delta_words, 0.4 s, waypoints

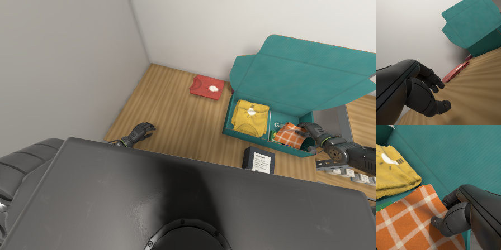R 559 599 233, 0 96 27, 1 -27 96, 0, tips 14 38 101, 16 50 105, 3 48 105, -11 45 102, -23 46 92. L -189 616 237, 49 74 46, -48 67 -57, 23, tips 13 -21 105, 18 -57 106, 3 -57 105, -11 -58 102, -24 -59 92. Base. Camera 1490, 0 91 41, 100 0 0

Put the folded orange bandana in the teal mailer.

R right 20 down 38 away 61 tipaway 2t502516492i500487495m501493497r500500501l500501500 L right 0 tipaway 0 open 1t500500500i500500500m500500500r500500500l500501500 B500500500
